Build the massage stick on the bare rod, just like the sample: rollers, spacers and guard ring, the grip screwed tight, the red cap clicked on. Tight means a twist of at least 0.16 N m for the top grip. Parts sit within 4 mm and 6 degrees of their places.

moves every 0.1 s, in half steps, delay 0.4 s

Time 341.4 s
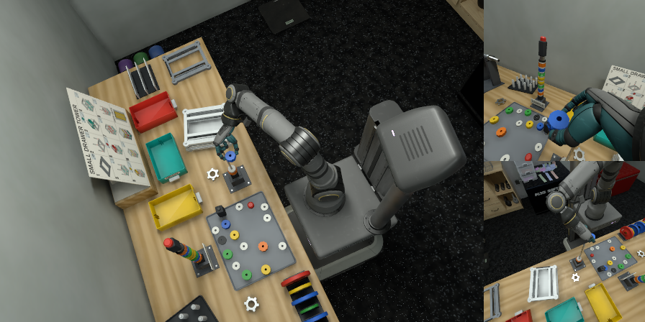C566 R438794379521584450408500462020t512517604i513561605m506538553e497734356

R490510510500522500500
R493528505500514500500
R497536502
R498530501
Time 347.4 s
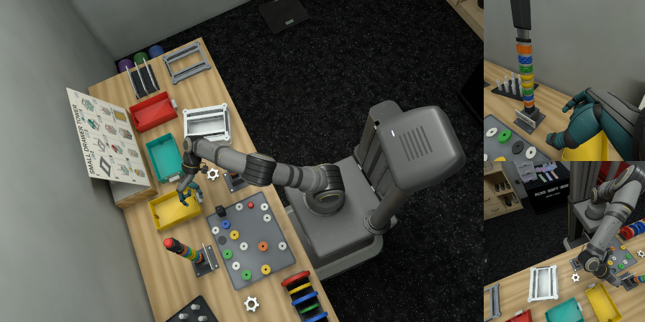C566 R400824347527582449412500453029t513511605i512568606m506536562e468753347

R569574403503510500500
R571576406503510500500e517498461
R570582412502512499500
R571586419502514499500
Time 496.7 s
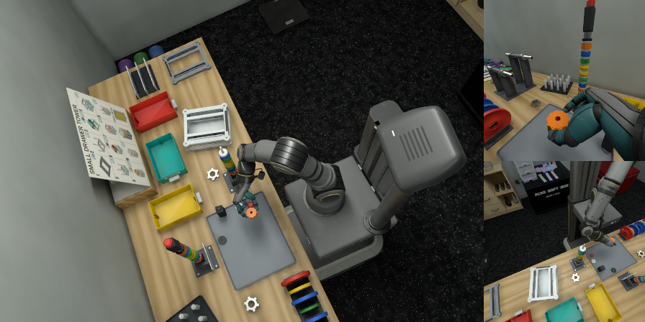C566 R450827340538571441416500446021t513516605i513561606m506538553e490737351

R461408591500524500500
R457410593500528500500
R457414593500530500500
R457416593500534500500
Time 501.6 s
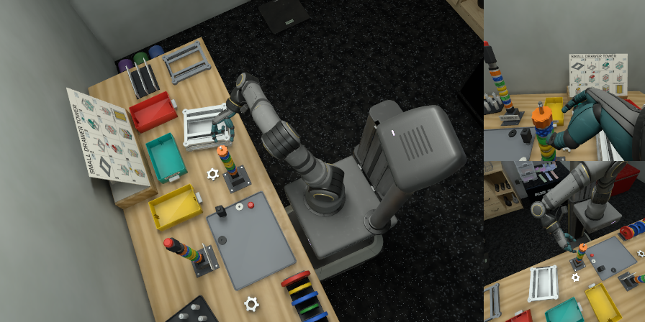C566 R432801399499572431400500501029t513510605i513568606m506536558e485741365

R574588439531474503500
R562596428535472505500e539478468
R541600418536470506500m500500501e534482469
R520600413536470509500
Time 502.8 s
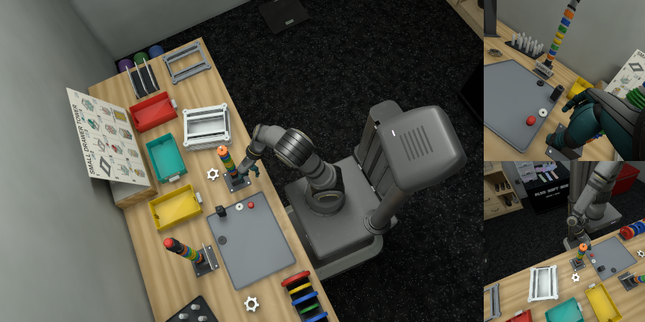C566 R447843372509597479408500460030t513510605i513568606m506537563e493736356

R468578471513496508500
R480572485
R490556492
R493540497
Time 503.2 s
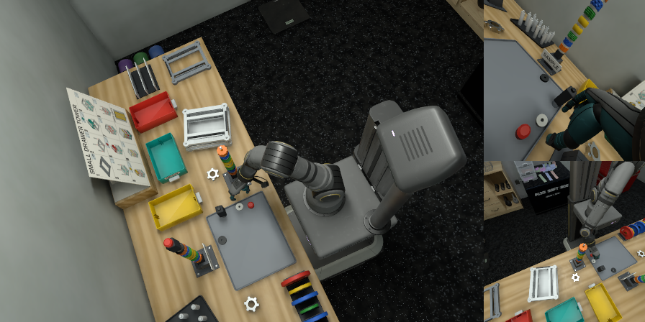C566 R437857360503600496412501453030t513510605i513568606m506537563e483741350

R497520500
hold
hold
hold
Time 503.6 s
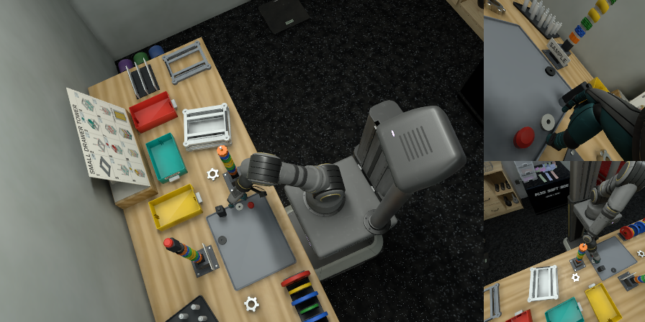C566 R433869358501600500413501452030t513510605i513568606m506537563e471749347

R497508495t500501500i500499500
R493516490t500505500i500495500m500500499
R492526489t500502500i500498500m499500500
R494530492t500503500i500497500
R497528495t500501500i500500499
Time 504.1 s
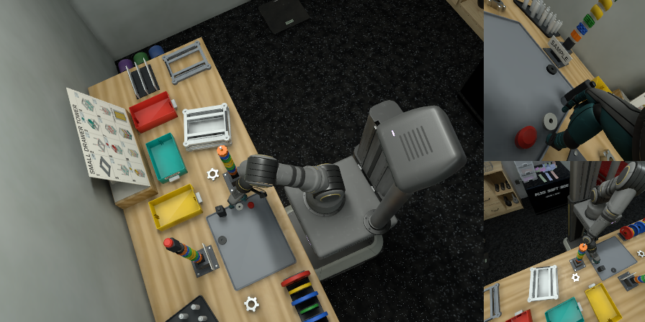C566 R433871358500600500412500452030t513510605i513568606m506537563e469752347

R499522498
hold
R500506500
hold
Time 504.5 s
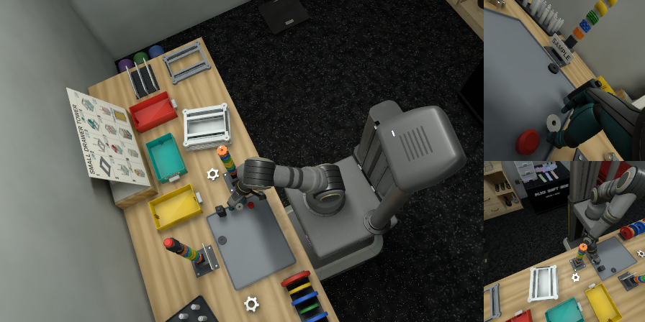C566 R432874356500600500412500452026t513513605i513566606m505537562e467755346

hold
Rt500503500i500498501
Rt500505500i500496501
Ri500495500
Rt500505500i500495500
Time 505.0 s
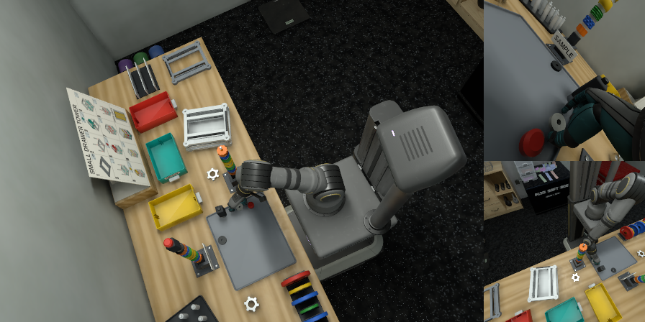C566 R432877356500600500412500452025t513513605i513565605m505537562e465757346

Rt500504500i500494500
Rt500504500
Rt500504500i500493500
Rt500502499i501494499
Rt500507499i501489498m501500498
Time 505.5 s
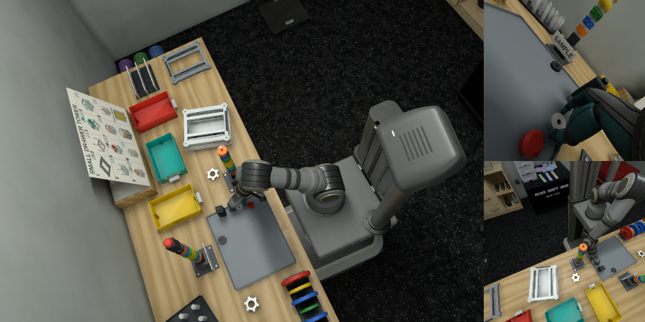C566 R432877356500600500412500452020t513518605i513564606m505537562e465757346

Ri501489498m501500497
Rt500506499
Rm500500497
hold
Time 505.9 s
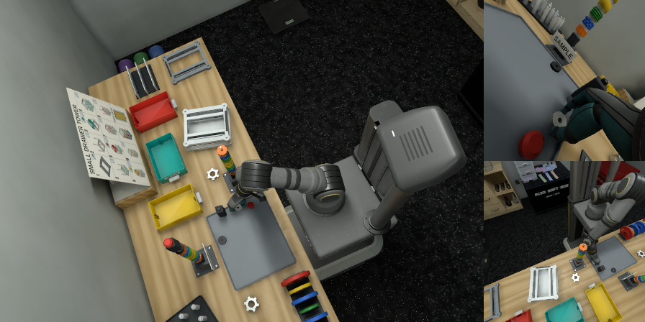C566 R432877356500600500412499452015t513522605i512563606m505537562e465757346

Rm500500497
hold
hold
R501486502m500500498
R501468502
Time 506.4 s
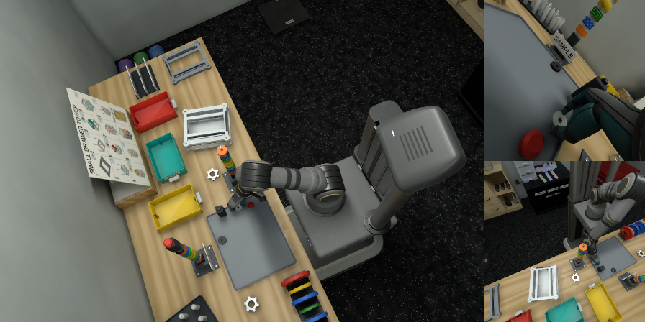C566 R432877356500600500412500452013t513523604i512561606m506537558e465757346

R497436500
R491410497500502500500
R483386493500504500500
R473372489
R464366491500504500500
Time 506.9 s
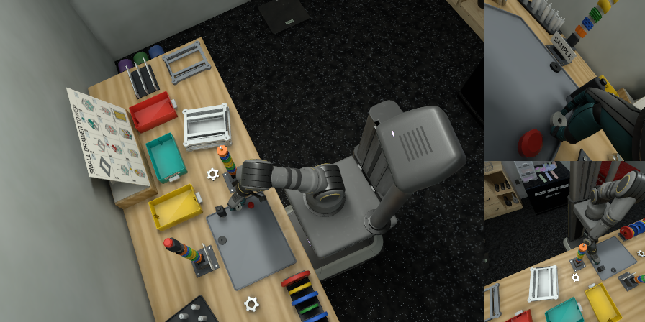C566 R432875356500600500412500452013t513522605i513559606m506537555e466755346

R456366496500506500500
R450368508500508500500
R445372519500508500500
R445376536500508500500
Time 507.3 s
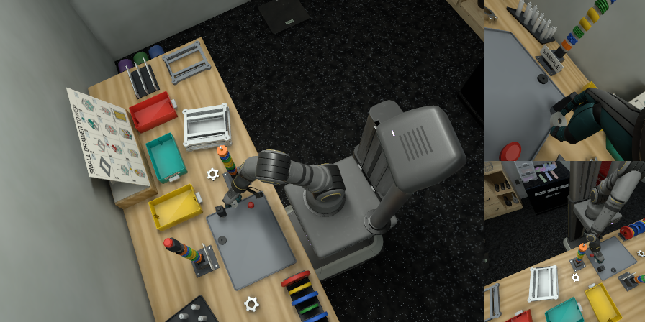C566 R430861355500600500412500453013t513522605i513559606m506537555e480742347

R445382550500508497500
R448388568500510497500
R454394581502510499500
R462400592500514500500
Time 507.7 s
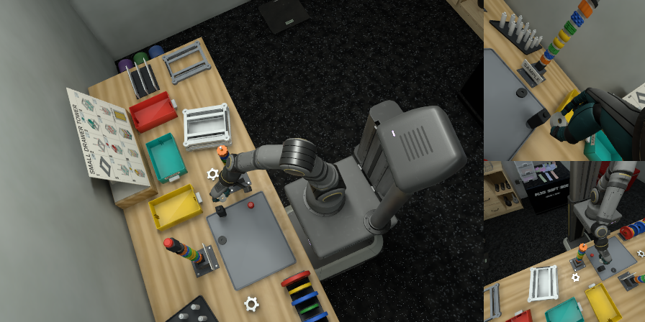C566 R423838355500600500410500456013t513522605i513559606m506537555e496734349

R474404599500516500500
R489406596500520500500
R506408589500524500500t501507498m500501499
R527414574500528500500
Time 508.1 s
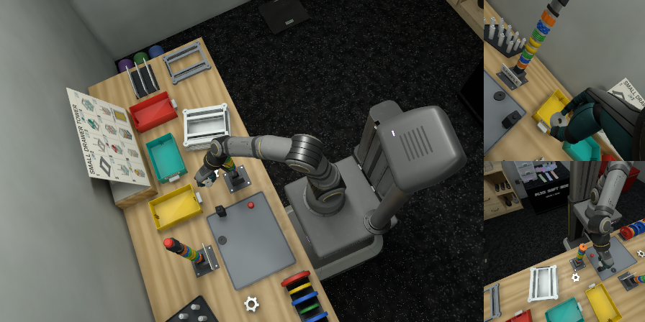C566 R414818364500600500408500460013t513522605i513559606m506537555e500733351

R545420554500532500500
R563432531500534500500
R575444513500534500500
R573464500500530500500
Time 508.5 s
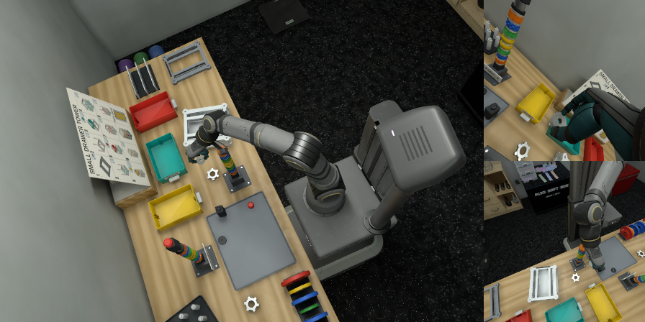C566 R410801380500600500405500469013t513522605i513559606m506537555e499733352

R561482494502524499500
R544506494502516499500
R527526493502510499500
R512534496
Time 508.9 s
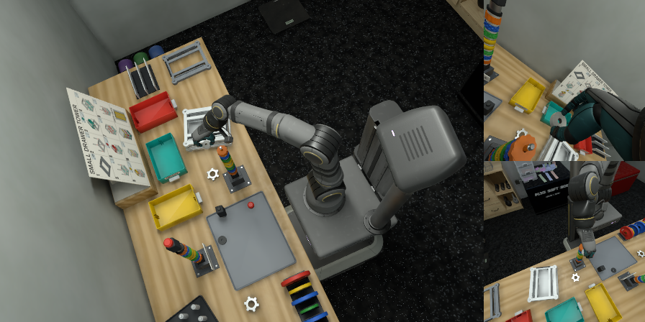C566 R420787389500600500401500490013t513522604i513559606m506538554e513731356

R503532498499502498500
R500520500
hold
hold
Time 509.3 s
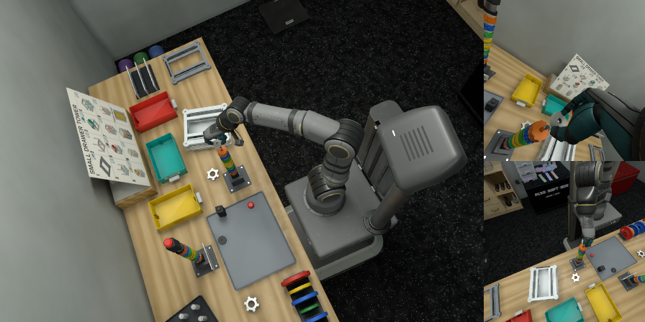C566 R429787388499600500400499501013t513522604i513559606m506538554e526732358

hold
hold
hold
hold
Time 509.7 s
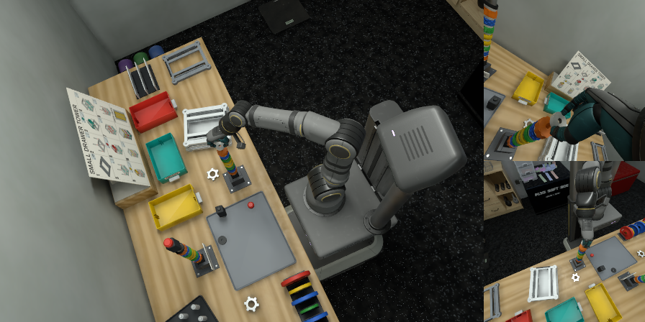C566 R430791387500600500400500502013t513522604i513559606m506538554e527732358

R497500500
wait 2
R497502500
R497504500
R497508500
R497510500
R497512500
R497514500
R498516501
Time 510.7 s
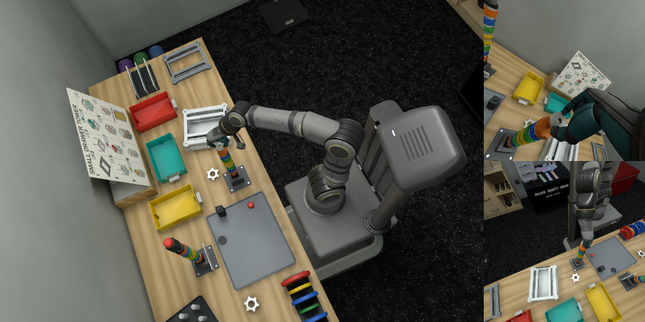C566 R430791387500600500400500502013t513522604i513559606m506538554e526732358

R498520501
R500524500
R499526498
R497520500
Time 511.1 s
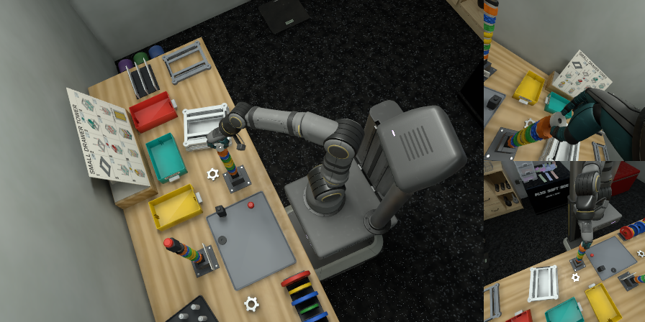C566 R430793387500600500400500502013t513522604i513559606m506538554e526732358

R497514500
hold
hold
hold
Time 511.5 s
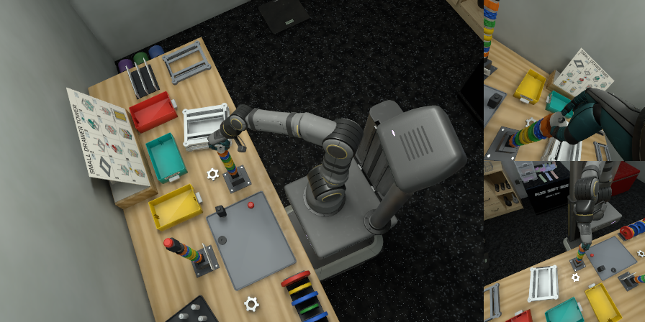C566 R430797387500600500400500502013t513522604i513559606m506538554e525732358

hold
Rt500504499i500497499
R500498503t500501500i500499500
R499496516t500499500i500501500
R499494530t500498500i500501500
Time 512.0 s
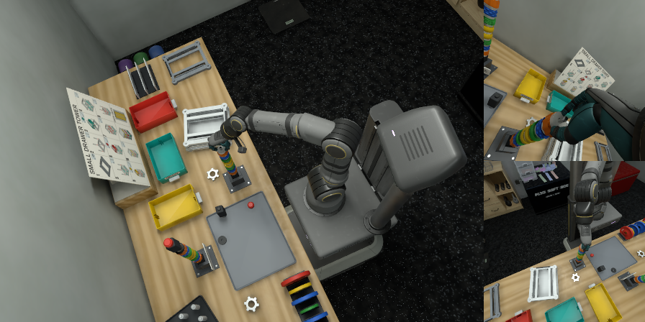C566 R430799387500600500400500502013t513522604i513559606m506538554e524732358

R498490543500498500500t500498500i500502500
R500486549500496500500t500497500i500503500
R500486539500492500500t500492500i500507500m500499503e480500506
R499490520497486500500t500492500m500499506
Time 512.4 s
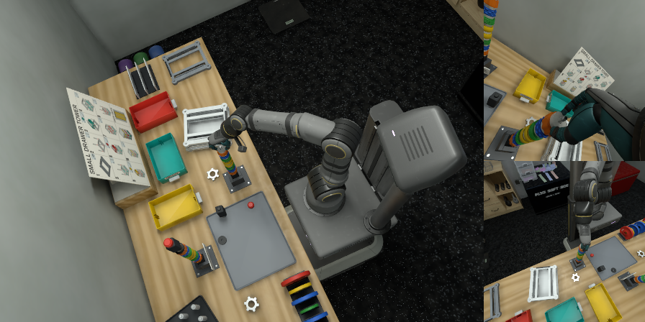C566 R430798388500600500400500502015t513521604i512560606m506538554e524732358

R500498490496476501500m500499506
R499506464494468499500m500500505
R498516433494456499500
R495528409492448499500t500499500m500500502
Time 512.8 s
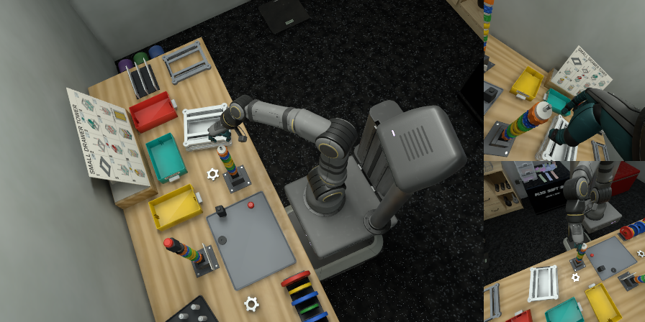C566 R430796396500600500400500499023t513516604i512565606m506537555e521732359

R490540390491442497500
R485550384492440496500
R478558384492440496500
R474566386492440496500
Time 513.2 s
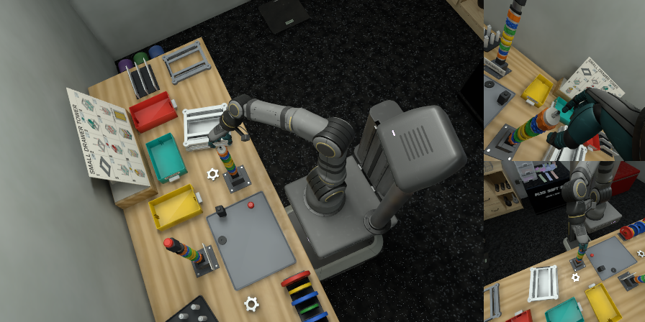C566 R430798389501600497402500479028t513512604i512568606m506537561e519732359

R472574390493440497500
R472580393495442496500
R471586398495442496500
R470590401494444495500
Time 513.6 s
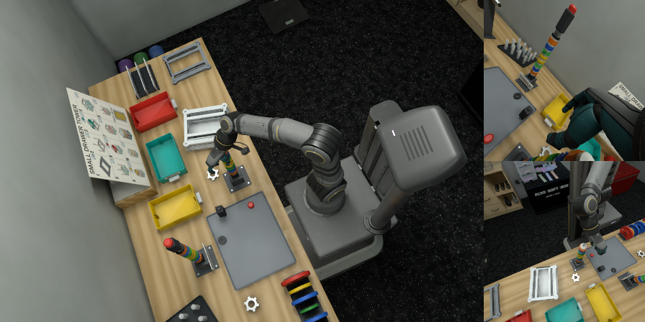C566 R427806370505600493415501447028t513511604i512568606m506536562e511731356

R471596406494444495500
R472600410495446493500
R473604416497446495500e410576458
R474608421497450495500
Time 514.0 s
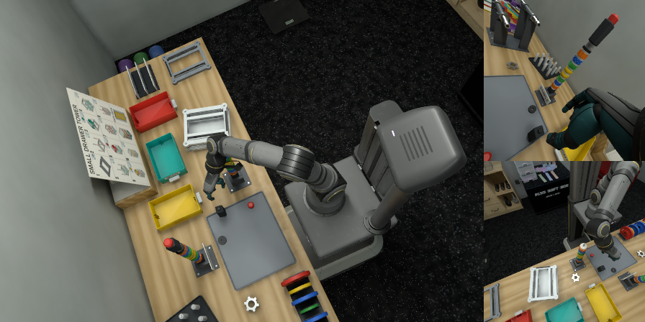C566 R422819352510599493438501421028t513511604i512568606m506536562e493736345

R476612427497452495500
R478616433498456494500
R482614447499462496500
R486610459500472497500
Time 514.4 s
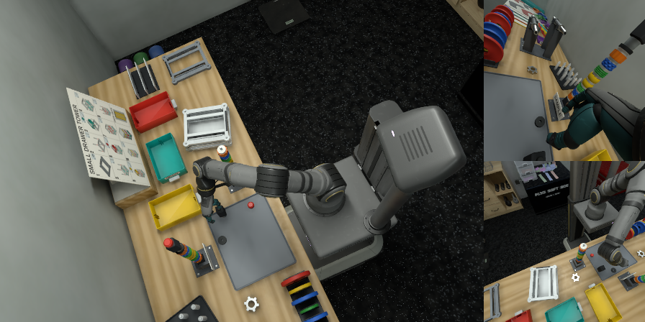C566 R417837337516599495467501406028t513511604i512568606m506536562e477746338

R492596474499482498500e463576492
R495582486e474562494
R498558494
R499538498
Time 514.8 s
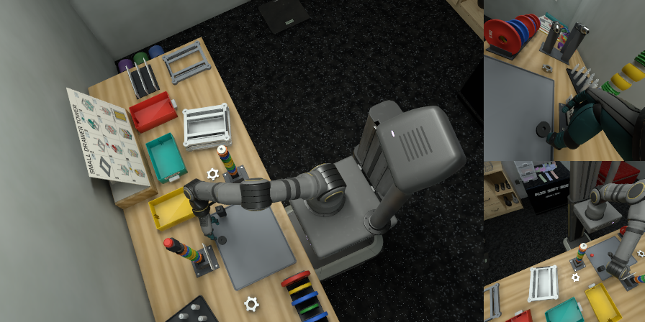C566 R414854327520598498489500401028t513511604i512568606m506536562e464762333

R500520500
hold
hold
hold
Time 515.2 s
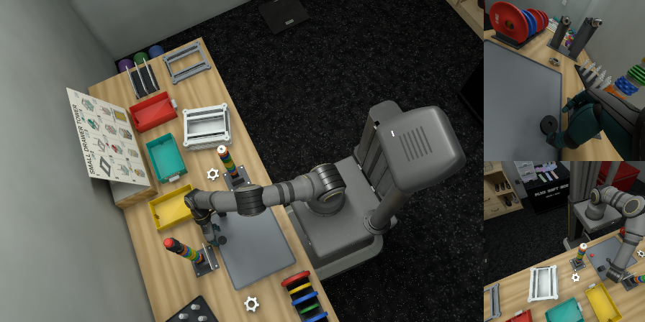C566 R413868323521598500498500400028t513511604i512568606m506536562e458774332

hold
hold
hold
R501498502
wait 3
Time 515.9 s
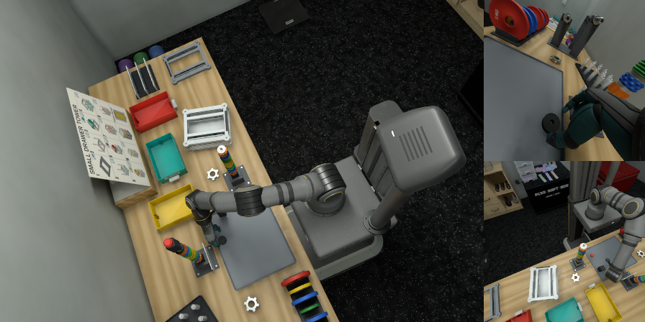C566 R413871323521598499497500400028t513511604i512568606m506536562e457775332

R505506497
R507514493
R508524490
R505530494
R502528496
R502522499
hold
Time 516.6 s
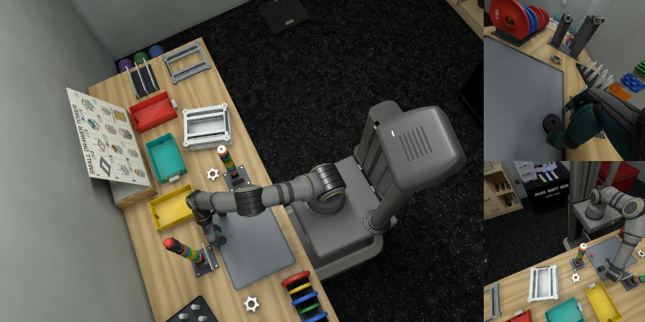C566 R413871323521598499497500400028t513511604i512568606m506536562e458775332

hold
hold
hold
hold
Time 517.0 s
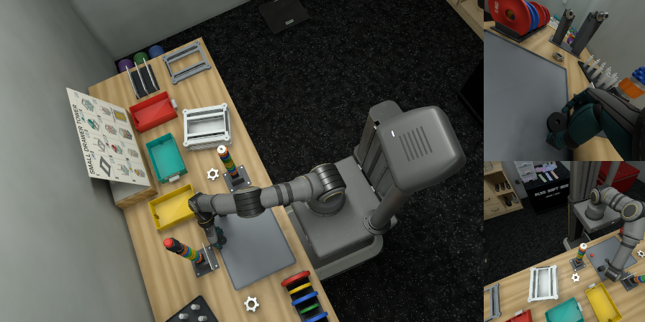C566 R414877322521598499497500400028t513511604i512568606m506536562e457778332

Rt500505500i501495500
hold
Rt500505500i500495500
Rt500504500i500494500
Rt500504500i500494500
Rt500504500
Rt500501500i500496499
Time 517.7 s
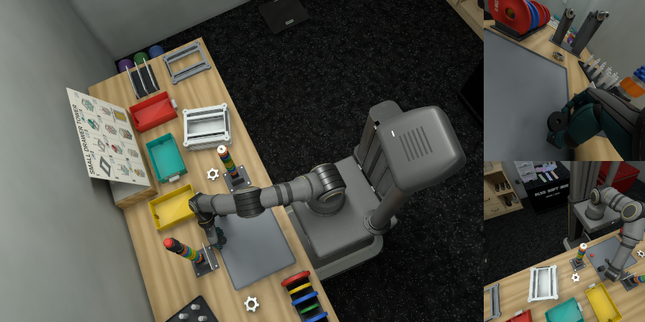C566 R414877322521598499497500400025t513514604i513566606m506536562e457778332

Rt500505499i501492498m500500499
Rt500506499i501491498m500500497
Rt500505499i501494499
Rt500503500i500496500m500500497
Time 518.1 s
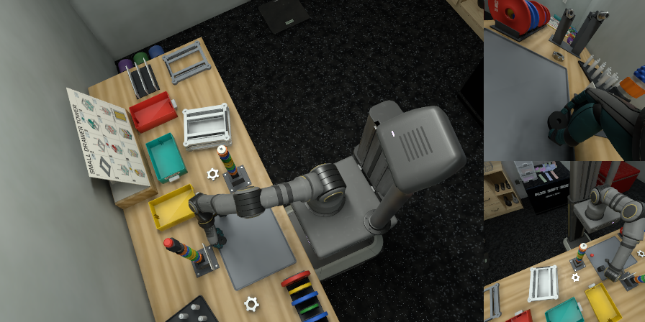C566 R414877322521598499497500400019t513517604i513562606m506536562e457778332

Rm500500498
Rm500500498
Ri500496499
Rt500505499i500495499
hold
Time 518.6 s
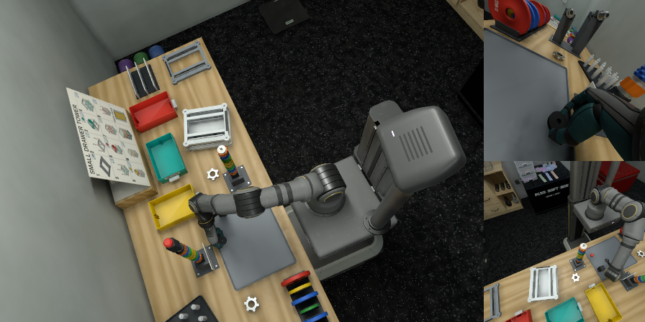C566 R414877322521598500497500400017t513518604i513560605m506536559e457778332

R500498500t500507499i501492499m500501499
R500486500t500508499m500501498
R500468503t500507499i501493499
R500440507500502500500t500505499i500495499
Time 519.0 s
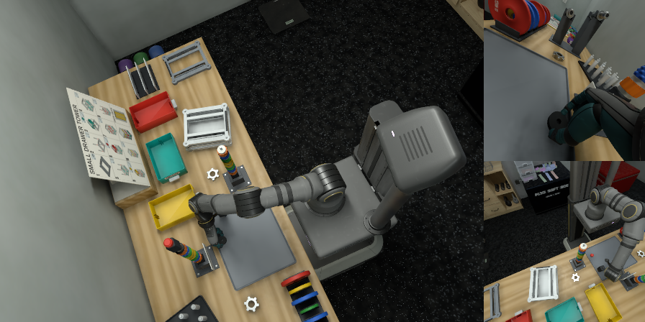C566 R414877322521598500497500400018t513518605i512560605m506536557e457778332

R502416513500508500500m500500501e525440497
R504394527500518500500e536422502
R505382543500526500500i501495499e543414509
R506378557500534500500
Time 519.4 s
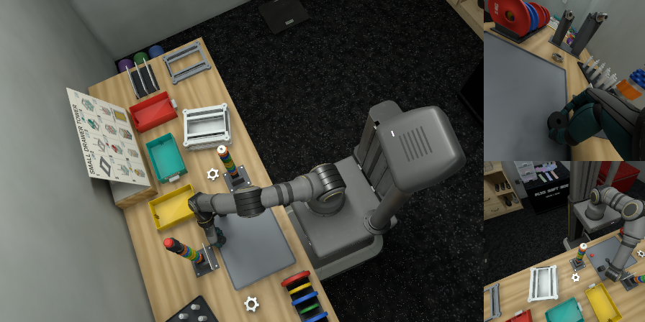C566 R414874322521598499497500400018t513518605i513560606m506537555e457777332

R506378564499538498500t500506499i501494499
R506382571499542498500t500507499i501493499
R505384574499544498500t500508499m500500499
R503388578500546500500
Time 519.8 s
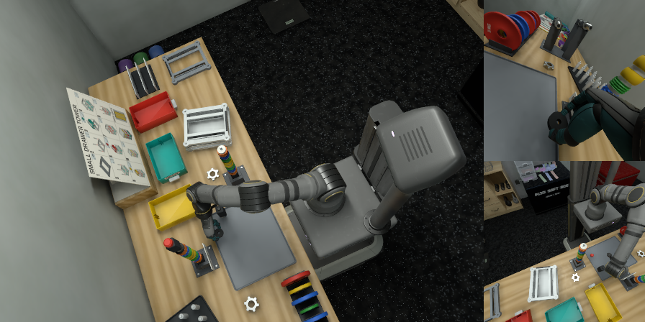C566 R415856327520598498487500401018t513518604i512560606m506537556e462765332

R501390582502546499500i501492498m500500498e555446527
R500392588499546498500e552456525
R500394590499548498500
R499398593499548498500
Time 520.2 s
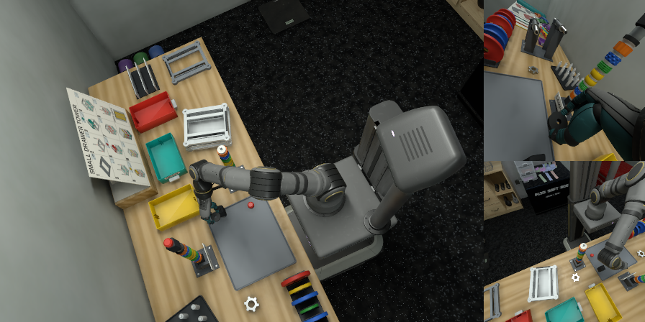C566 R416839337519598493466500406018t513518604i513560606m506537556e472751337

R499400596502550499500
R500404598500550500500t501505499i501495499
R501406599500552500500t501504499i500496499m500500501
R506408600500556500500t501505499m500500502
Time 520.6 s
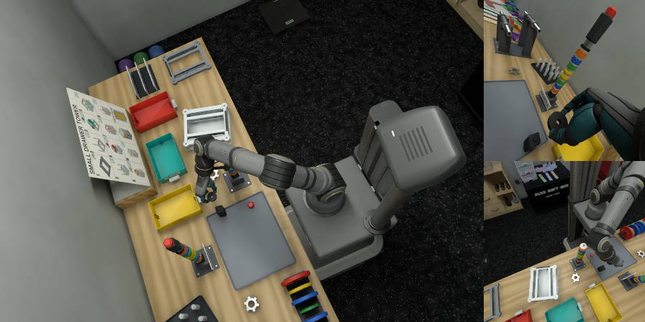C566 R416818353516598487438500421018t512518605i513559605m506537554e481742342

R514410597500558500500
R524416588502560499500
R534426574502560499500
R543442555502556499500
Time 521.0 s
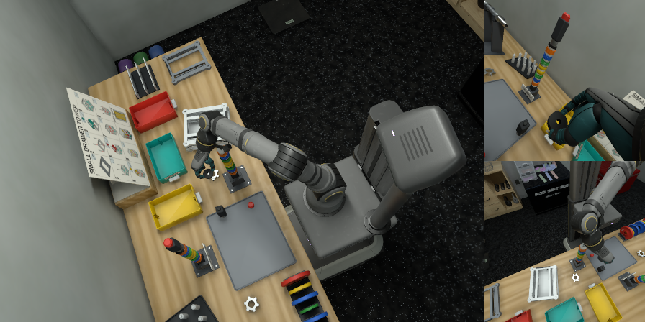C566 R416802370512598483418500443018t513517605i513560605m506537555e488738347

R546460538500550500500e642486582
R543480524498540501500e630500585
R534496513498530501500e602508566
R522514507501520502500t500505499
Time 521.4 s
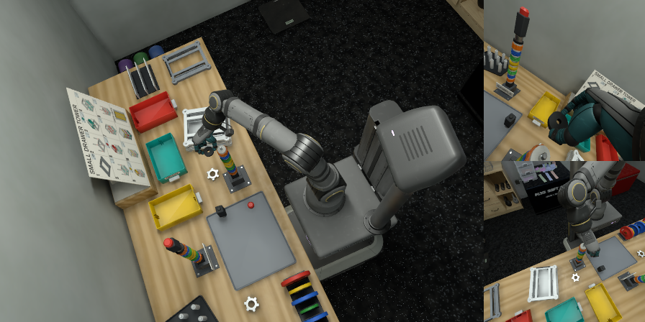C566 R421788384506598480403501475018t513518604i512560605m506537556e499734351

R514530502503512500500m500499501
R507534500502506499500
R503530500
R500518500
